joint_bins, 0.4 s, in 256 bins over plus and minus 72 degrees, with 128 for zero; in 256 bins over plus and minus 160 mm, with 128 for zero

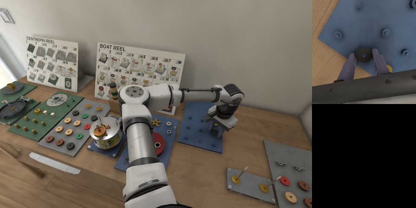R joints -38 92 97 100 -91 -83 -27, 743 -109 26, 0 0 -100, 58 82 0, 37. Torso joints 644. Base. Head 18 43. Camera 249 26 601, 70 23 -68, 31 -95 0

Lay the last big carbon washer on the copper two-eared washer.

125 132 125 130 124 126 129 79 128 128 128 128 128 128
